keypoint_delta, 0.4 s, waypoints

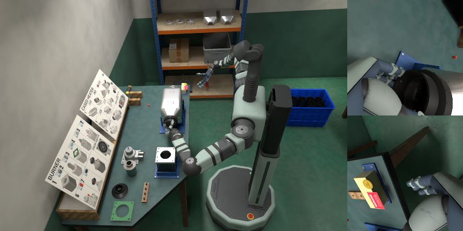R 104 1196 1684, -93 4 -37, 3 100 2, 81, tips 13 -19 99, 18 94 102, 3 99 100, -11 99 97. L -107 1152 1153, 5 0 100, 50 -87 -2, 69, tips 12 1 105, 17 -82 107, 3 -80 105, -10 -78 102. Base. Camera 2060, -5 68 73, 100 7 0

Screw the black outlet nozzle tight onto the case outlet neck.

R500501500500503500499494500t500500500i501503497m500501499r500500500 L499499501514526499488465502t500476499i500509502m500509500r500501500 B500500500
